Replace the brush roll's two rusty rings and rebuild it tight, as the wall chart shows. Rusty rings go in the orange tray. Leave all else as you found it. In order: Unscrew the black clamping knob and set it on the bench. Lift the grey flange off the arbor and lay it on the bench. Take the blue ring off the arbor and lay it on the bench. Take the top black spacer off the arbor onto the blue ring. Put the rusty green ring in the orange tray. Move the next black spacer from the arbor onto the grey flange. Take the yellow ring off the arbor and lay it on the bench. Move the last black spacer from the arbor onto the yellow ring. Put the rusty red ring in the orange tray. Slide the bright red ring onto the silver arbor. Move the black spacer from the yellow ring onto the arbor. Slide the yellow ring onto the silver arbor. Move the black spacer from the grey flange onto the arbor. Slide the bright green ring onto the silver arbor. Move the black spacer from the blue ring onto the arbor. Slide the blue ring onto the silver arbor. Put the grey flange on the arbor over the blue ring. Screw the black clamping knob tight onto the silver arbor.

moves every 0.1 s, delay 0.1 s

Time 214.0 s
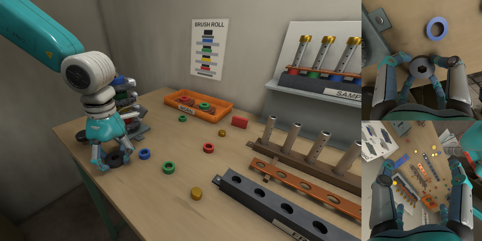C532 R593435253499600499411500546126t500427623i572500623m500572623r428500623e616415194 L458569321500600500596500473048t500533623i535500623m500471624r467500623e404469320 E528531

L500463500500497500500t500488496i483500495m500516493r517500494e490478494
L500452502500495500500t500484495i478500493m500521491r523500492e484474490
L499444504500493500500t500501502i501500502m500499502r499500502e483469487
L499441507500492500500t500502504i502500504m500496505r497500505e486469486
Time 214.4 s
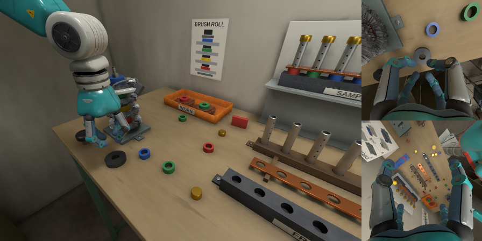C532 R593435253499600499411500546126t500427623i572500623m500572623r428500623e616414194 L458552322500600500598500479019t500520619i519500618m500487617r484500618e400459318 E528531

L499441511500492500500t500502503i503500504m500495505r496500505
L499442517500491500500t500497501m500501502
L498446523499490501500t500495500i496500500m500504500r505500500
L498453533499491500500t500495500i496500500m500504500r505500500
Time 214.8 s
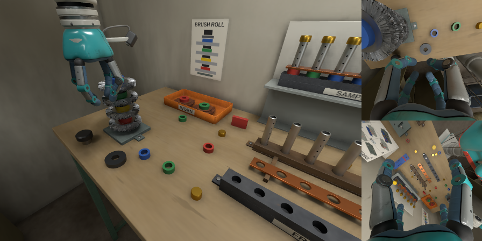C532 R593435253499600499411500546126t500427623i572500623m500572623r428500623e616415194 L457528328500600500600500492026t500522623i522500623m500482623r479500623e394447311 E528531

L498462542500492500500t500495500i496500500m500505500r505500500
L497474547500493500500t500495500i496500500m500505500r505500500
L497485546500494500500t500495500i496500500m500505500r505500500
L497496536501496500500t500495500i496500500m500505500r505500500
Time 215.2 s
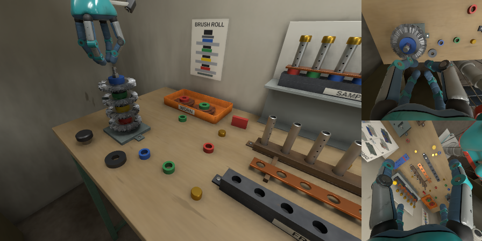C532 R593435253499600499411500546126t500427623i572500623m500572623r428500623e616415194 L456514346500600499600500504015t500516623i518500623m500487623r485500623e395444311 E528531

L498504523501497500500t500495500i495500500m500505500r506500500e510501506
L499506511t500495500i495500500m500505500r506500500
L499504504t500495500i495500500m500505500r506500500
Lt500495500i495500500m500506500r506500500
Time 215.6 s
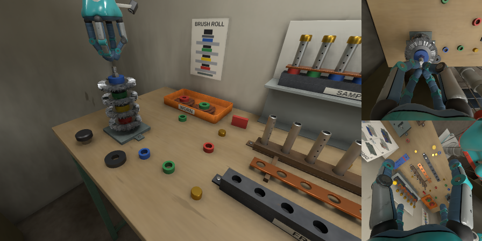C532 R593435253499600499411500546126t500427623i572500623m500572623r428500623e616414194 L455515355500600500600500508004t500510623i513500623m500492624r490500624e399444313 E528531

Lt500495500i495500500r506500499
Lt500495500i495500500m500504499
L500499499i494500499r506500498
L500498499t500503499i499500499m500497498r499500498
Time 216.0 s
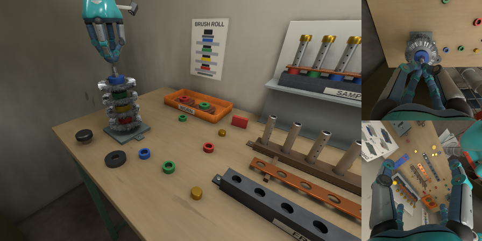C532 R593435253499600499411500546126t500427623i572500623m500572623r428500623e616414194 L455515355500600500600500507000t500506625i510500624m500494625r492500625e399444314 E528531

L500491499t500512499i508500499m500489498r491500498
L500484496500501500500t500519499i517500499m500481499r482500498
L500486487500502500500t500524499i524500499m500474499r475500499
L501494475500503500500t500522499i524500500m500476500r476500500
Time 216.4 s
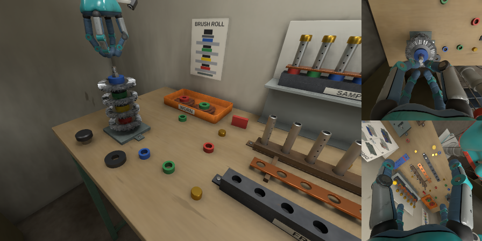C532 R593435253499600499411500546126t500427623i572500623m500572623r428500623e616414194 L455512354500600500600500507024t500520624i518500623m500483623r482500623e399444313 E528531

L502507464500505500500m500483500
L503518456500507500500i509500500
L502528454500509500500
L502535457500511500500
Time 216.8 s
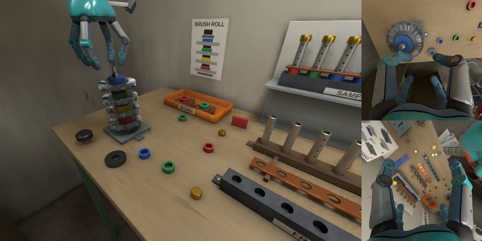C532 R593435253499600499411500546126t500427623i572500623m500572623r428500623e616414194 L457517338500600500600500498061t500538623i537500623m500463623r463500623e394443310 E528531

L502542464499512500500
L502548471499512500500e510515511
L501552479500511500500e512518513
L501553485500510500500e515523515
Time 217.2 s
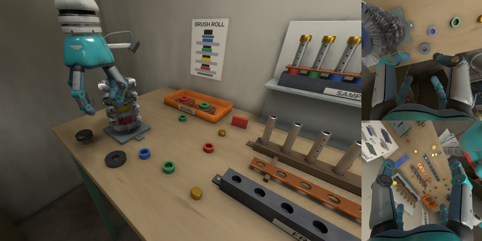C532 R593435253499600499411500546126t500427623i572500623m500572623r428500623e616415194 L458536324500600500598500480063t500538623i538500623m500462623r462500623e394449312 E528531

L500550490500509500500
L500545495500507500500
L499535497500505500500
L499523498
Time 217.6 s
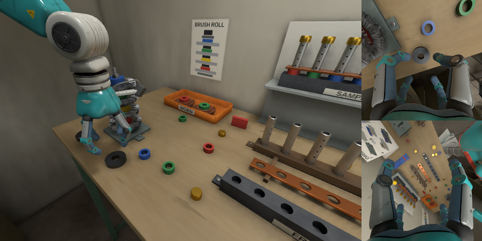C532 R593435253499600499411500546126t500427623i572500623m500572623r428500623e616415194 L458557320499600500595501469063t500538623i538500623m500462623r462500623e401459318 E528531

L500510499501501499500
L500502500
L500499500
hold
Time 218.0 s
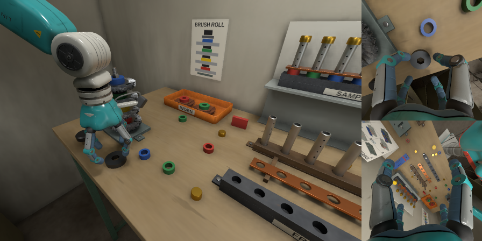C532 R593435253499600499411500546126t500427623i572500623m500572623r428500623e616415194 L458562320500600500594500467063t500538623i538500623m500462623r462500623e402463319 E528531

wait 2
L500505501
L500512502500501500500
L500515502
L500514501
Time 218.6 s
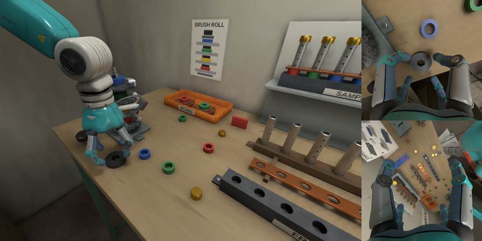C532 R593435253499600499411500546126t500427623i572500623m500572623r428500623e616415194 L458565321500600500594500467063t500538623i538500623m500462623r462500623e403465320 E528531

L500511500
L499508499e504504502
hold
L500500500
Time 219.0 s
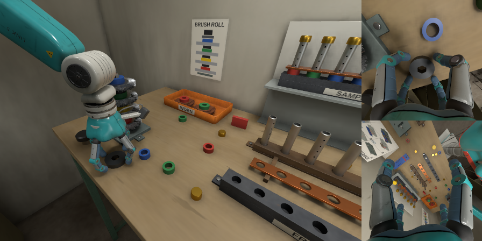C532 R593435253499600499411500546126t500427623i572500623m500572623r428500623e616415194 L458570321500600500594500466063t500538623i538500623m500462623r462500623e405468321 E528531

hold
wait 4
Lt500496500i495500500m500505500r505500500
L499499499
Lt500496500m500505500r505500500
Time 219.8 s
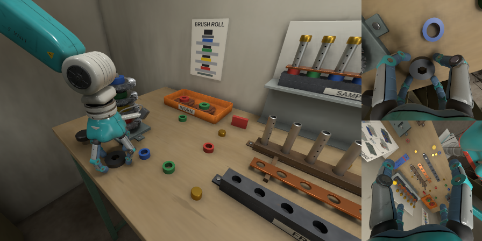C532 R593435253499600499411500546126t500427623i572500623m500572623r428500623e616414194 L458570321500600500594500466060t500537623i536500623m500463623r463500623e405468321 E528531

Lt500496500i495500500m500505500r505500500
L500499499t500496500i496500500m500505500r505500500
Lt500496500i496500500m500505500r506500500
Lt500496500i496500500m500505500r506500500
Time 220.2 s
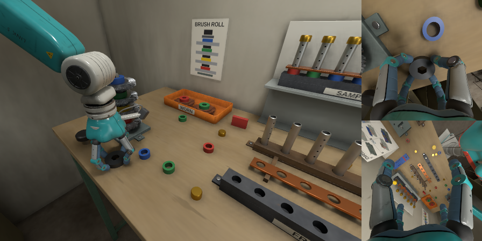C532 R593435253499600499411500546126t500427623i572500623m500572623r428500623e616414194 L458570321500600500594500466050t500532623i531500623m500469623r469500623e405468321 E528531

Lt500501500i501500500m500505500r501500500
Lt500497499i495500499m500506498r507500498
Lt500491497i486500495m500514495r515500494
Lt500484495i478500492m500520492r522500491
Lt500484494i478500491m500521491r523500490
Lr522500491
Li479500492
Lt500486495
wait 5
L500491499
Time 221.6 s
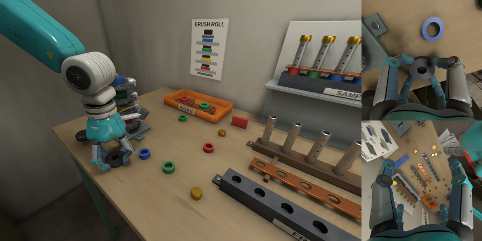C532 R593435253499600499411500546126t500427623i572500623m500572623r428500623e616414194 L458570321500600500594500466045t500530623i529500622m500472623r471500623e405468321 E528531

L500483499
L500471500500498500500
L500461500500496500500
L501450502500494500500
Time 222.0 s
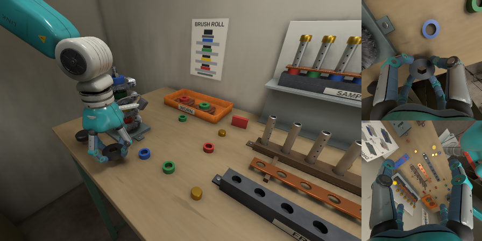C532 R593435253499600499411500546126t500427623i572500623m500572623r428500623e616414194 L458562321500600500595500468045t500530623i529500622m500472623r471500623e403464319 E528531

L502442504500492500500e486468488
L503439508500490501500e489467488
L505440513500489501500
L509448522499489500500
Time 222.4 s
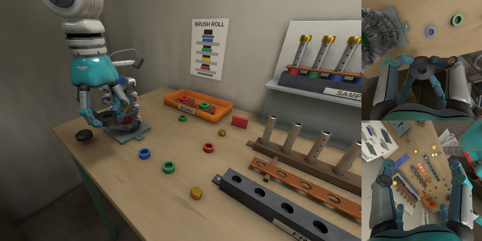C532 R593435253499600499411500546126t500427623i572500623m500572623r428500623e616415194 L460538324500600501598500480045t500530623i529500622m500472623r471500623e397452315 E528531

L511458531499489500500
L507463540500489500500
L500465546501490500500
L490469544501491500500
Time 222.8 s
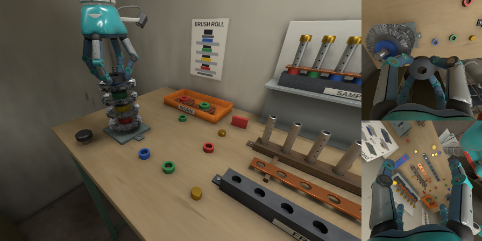C532 R593435254499600499411500546126t500427623i572500623m500572623r428500623e616414194 L462520338500600500600500497045t500530623i529500622m500472623r471500623e398445313 E528531

L483475538500493500500
L483489528500495500500e500498499
L488501518
L494505509501499500500
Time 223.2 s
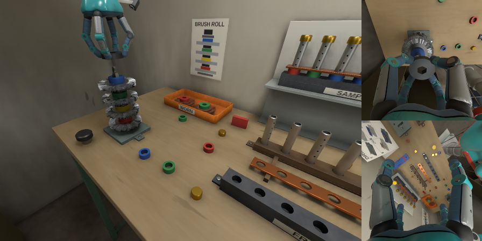C532 R593435253499600499411500546126t500427623i572500623m500572623r428500623e616414194 L456513353500600499600500507045t500530623i529500622m500472623r471500623e399444313 E528531

L498504503i479501492r522501491
L500502499i479501492r522501491
Li479501492r522501491
Li479501492r522501491
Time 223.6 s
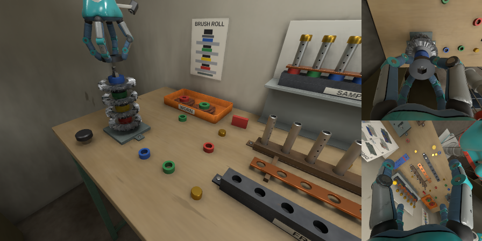C532 R593434253499600499411500546126t500427623i572500623m500572623r428500623e616414194 L455515355500600500600500507045t500530623i529500622m500472623r471500623e399444314 E528531

Li479501492r522501491
L499499499i479502492r522502491
L499504499i479502492r522502491
L499509499500501500500i479502492r522502491
L499512499500502500500i479502492r522502491
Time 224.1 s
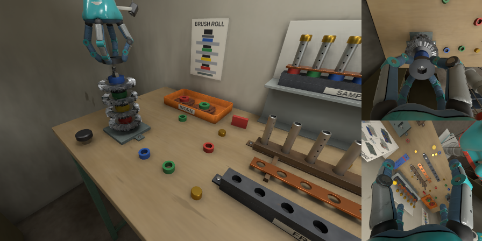C532 R593435253499600499411500546126t500427623i572500623m500572623r428500623e616414194 L455517355500600500600500507045t500530623i529500622m500472623r471500623e399445314 E528531

L499512499i479502492m501520492r522502491
L499512499i479502492r522502491
L500511499i479502492r522502491
L500509499i479502492m501520492r522502491
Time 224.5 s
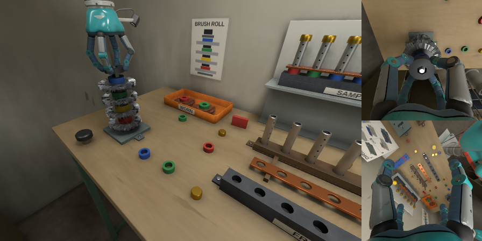C532 R593435253499600499411500546126t500427623i572500623m500572623r428500623e616414194 L455522355500600500600500505045t500530623i529500622m500472623r471500623e399447315 E528531

L499508499i479502492m501520492r522502491
Li479502492m501520492r522502491
L500500499i479502492m501520492r522502491
Li479502492m501520492r521502492
Li479502492m501520492r521502492
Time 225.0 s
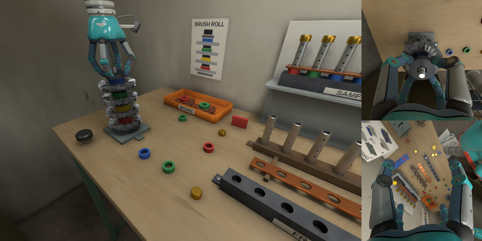C532 R593435253499600499411500546126t500427623i572500623m500572623r428500623e616414194 L455525355500600500600500505046t500530623i530500623m500471623r471500623e400448315 E528531

Lt500489496i484502494m501515494r516502494
Lt500496499i494501499m500505499r506501499
Lt500501500i501500500m500499500r499500500
L499499500t500502500i502500500m500498500r498500500
Lt500503500i503500500m500497500r497500500
Lt500503500i503500500m500497500r497500500
L500497499t500503500
L500489499i502500500m500497500r497500500
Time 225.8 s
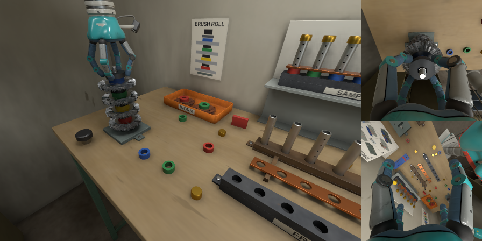C532 R593435253499600499411500546126t500427623i572500623m500572623r428500623e616414194 L455525355500600500600500505053t500534623i533500623m500468623r467500623e400448315 E528531

L500479499500499500500i502500500m500497500
L497470497500496500500r498500500
L492468494500492500500
L482478489500486500500
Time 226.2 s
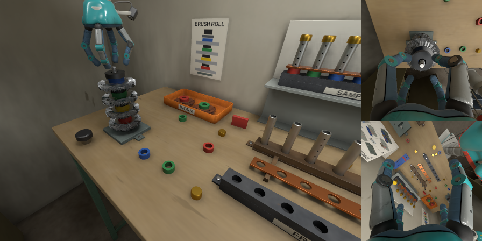C532 R593435253499600499411500546126t500427623i572500623m500572623r428500623e616414194 L454516354500600500600500509057t500535623i535500623m500465623r465500623e398446314 E528531

L471493483500481500500
L463510478499473500500e470498477
L461525476499465501500
L466538479500460501500
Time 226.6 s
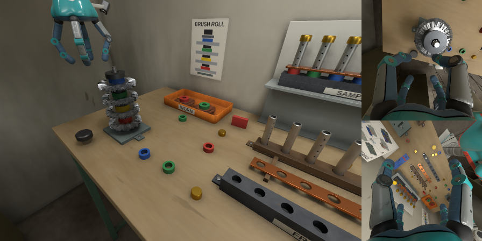C532 R593435253499600499411500546126t500427623i572500623m500572623r428500623e616415194 L442516347500600500591500542057t500535623i535500623m500465623r465500623e388444306 E528531

L473547484500458501500
L481552489499458501500
L487555492500460500500
L492552495500466500500
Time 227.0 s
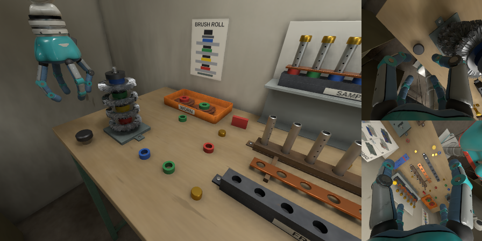C532 R593435253499600499411500546126t500427623i572500623m500572623r428500623e616415194 L431537341500600500551501586057t500535623i535500623m500465623r465500623e382448302 E528531

L496547497500473500500e513514516
L498536498500482501500e512512514
L499524499500490501500e509510510
L500511499500495500500
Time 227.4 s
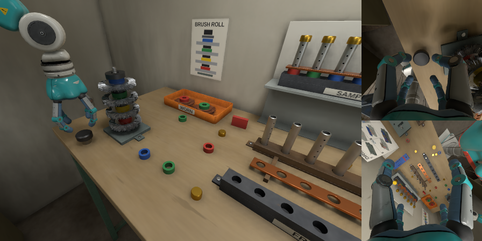C532 R593435253499600499411500546126t500427623i572500623m500572623r428500623e616414194 L430556339500600499518501598057t500535623i535500623m500465623r465500623e386454307 E528531

L500502499
L500499500
hold
hold
hold
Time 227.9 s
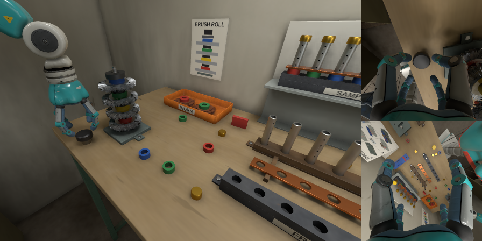C532 R593435253499600499411500546126t500427623i572500623m500572623r428500623e616414194 L430558339500600499516501599057t500535623i535500623m500465623r465500623e387456309 E528531

hold
L499505500t500499500i498500500m500502500r503500499
L499512500t500494499i491500498m500510498r510500498
L498515500t500498500i497500500m500503500r504500500
L499514500t500492499i489500498m500511498r511500498
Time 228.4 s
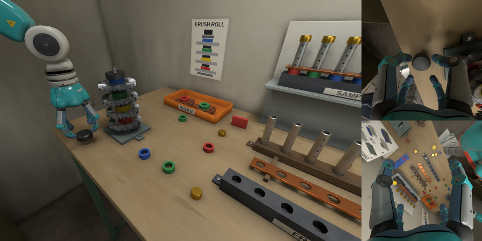C532 R593435253499600499411500546126t500427623i572500623m500572623r428500623e616415194 L430561340500600499516501599054t500534623i533500623m500467623r467500623e388457310 E528531

L500511500501500500500t500501501i503500501m500497501r496500501
L499507499
L500503499t500504501
hold
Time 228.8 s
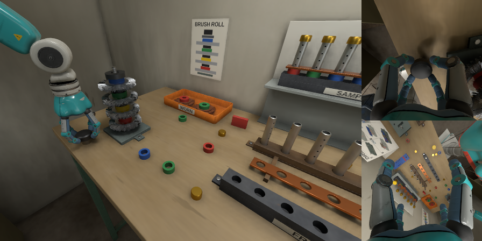C532 R593435253499600499411500546126t500427623i572500623m500572623r428500623e616414194 L429566340500600500516500599048t500531623i530500622m500470623r470500623e389460311 E528531

Lr499500500
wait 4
L499499499t500495500i496500500m500505500r505500500
hold
Lt500495500i496500500m500505500
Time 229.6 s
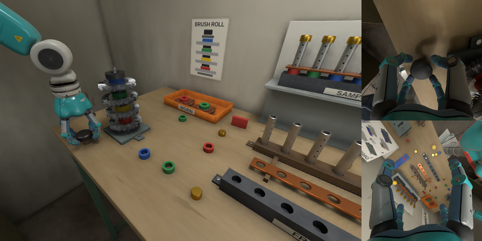C532 R593435253499600499411500546126t500427623i572500623m500572623r428500623e616414194 L429566340500600500516500599048t500531623i532500623m500469623r469500623e389460311 E528531

Lt500495500i496500500m500505500r505500500
Lt500495500i496500500m500505500r505500500
Lt500495500i496500500m500505500r505500500
Lt500499500i496500500m500501500r505500500
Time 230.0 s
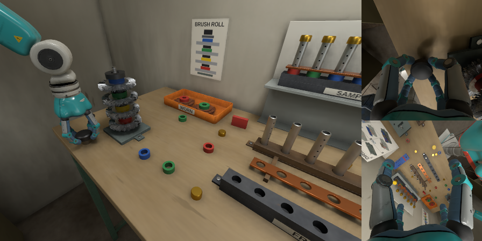C532 R593435253499600499411500546126t500427623i572500623m500572623r428500623e616414194 L429566340500600500516500599038t500526624i527500623m500474623r474500623e389460311 E528531

Lt500498499i499500500m500502499r501500499
Lt500493497i492500497m500510496r509500496
Lt500487495i484500494m500518493r516500493
Lt500483492i479500490m500523489r522500490
Lt500484493m500522490
L499494499i480500491
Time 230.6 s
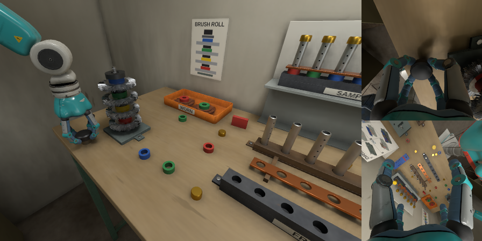C532 R593435253499600499411500546126t500427623i572500623m500572623r428500623e616414194 L429567340500600500516500599035t500524623i525500623m500475623r476500622e389460311 E528531

L499487499
L500475500500495500500
L501463501500487500500
L502452501500476500500
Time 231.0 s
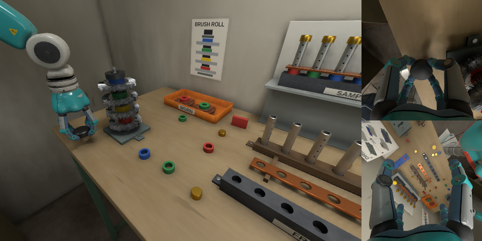C532 R593435253499600499411500546126t500427623i572500623m500572623r428500623e616414194 L429561340500600500513500599035t500524623i525500622m500475623r476500622e387458309 E528531

L502443503499464500500
L503439506499456500500
L506440509499452501500
L510448515499453501500e504484498
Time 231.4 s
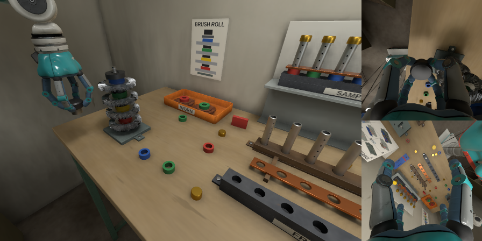C532 R593435253499600499411500546126t500427623i572500623m500572623r428500623e616414194 L430539341500600500465500594035t500524623i525500622m500475623r476500622e381450302 E528531

L514458523500456501500e512488507
L522464526500456501500
L533465524499454501500
L540467518500458500500
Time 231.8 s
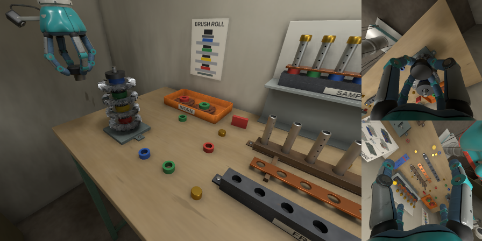C532 R593435253499600499411500546126t500427623i572500623m500572623r428500623e616414194 L436520350500600500414500551035t500524623i525500622m500475623r476500622e386444304 E528531

L542474508500466500500
L534487501500476501500
L521502499500485501500
L509508500500492500500
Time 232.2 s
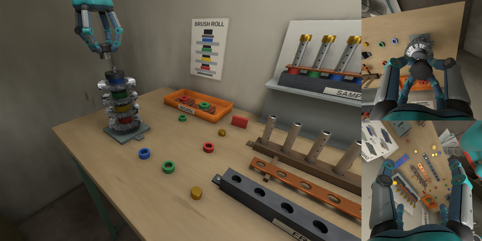C532 R593435253499600499411500546126t500427623i572500623m500572623r428500623e616414194 L453510355500600500400500502035t500524623i525500622m500475623r476500622e397441312 E528531

L502505500
L500500499
hold
hold
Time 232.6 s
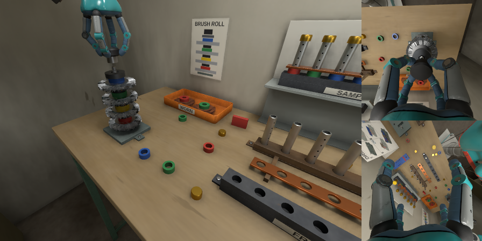C532 R593435253499600499411500546126t500427623i572500623m500572623r428500623e616414194 L455512355500600500400500495035t500524623i525500622m500475623r476500622e400442313 E528531

hold
L499502499
L498506499
L499507499
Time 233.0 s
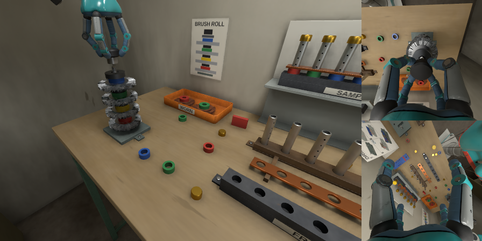C532 R593435253499600499411500546126t500427623i572500623m500572623r428500623e616414194 L455513355500600500400500495035t500524623i525500622m500475623r476500622e400442313 E528531

L499506499
L500505499
L500504499
L499502499
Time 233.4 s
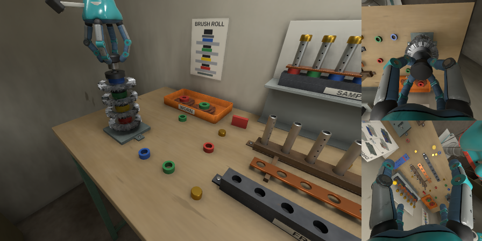C532 R593435253499600499411500546126t500427623i572500623m500572623r428500623e616414194 L455516355500600500400500495035t500524623i525500622m500475623r476500622e400443313 E528531

L499500499
hold
hold
L499500499500522500500t500483492i478500489m500524488r522500489e500499500
L499500499500544499500i477500489r523500489
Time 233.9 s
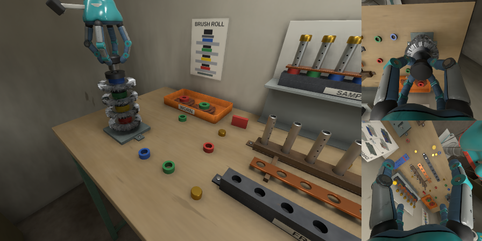C532 R593435253499600499411500546126t500427623i572500623m500572623r428500623e616414194 L455517355500600500400500498035t500524623i525500622m500475623r476500622e400443314 E528531

L499500499500554499500m500525488
L499500499500555499500
L499500499500555499500e499502500
L499500499500554499500
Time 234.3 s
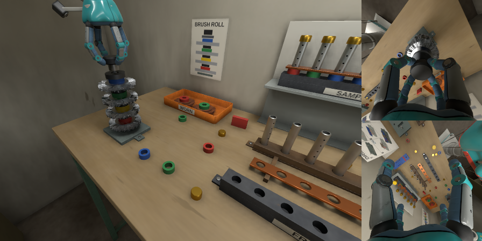C532 R593435253499600499411500546126t500427623i572500623m500572623r428500623e616415194 L455517355500600500428500569035t500524623i525500622m500475623r476500622e399445314 E528531

L499500499501555500500
L499500499501555499500
L499500499500555499500e499502500
L499500499500554499500
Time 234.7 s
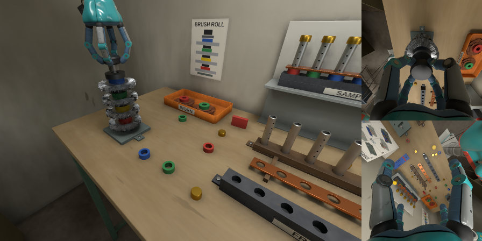C532 R593435253499600499411500546126t500427623i572500623m500572623r428500623e616415194 L455517355500600500500500600035t500524623i525500622m500476623r476500622e399446314 E528531

L499500499500554499500
L499500499500555499500
L499500499501555499500e499501500
L499500499501555499500
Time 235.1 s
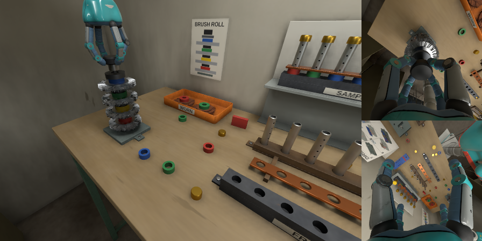C532 R593435253499600499411500546126t500427623i572500623m500572623r428500623e616415194 L455517355500600500572500570035t500524623i525500622m500476623r476500622e398447314 E528531

L499500499500555499500
L499500500500555499500
L499500500500555499500
L499500500501555499500e500501500
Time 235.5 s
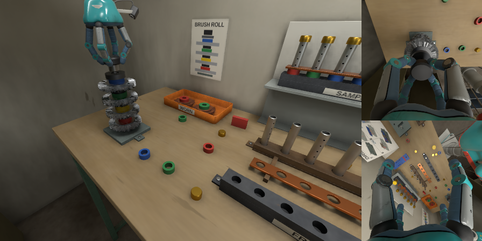C532 R593435253499600499411500546126t500427623i572500623m500572623r428500623e616415194 L455517355500600500600500496035t500524623i524500622m500476623r476500622e398448314 E528531

L499500500501555499500
L499500500500554499500
L499500500500554499500
L499500500500555499500
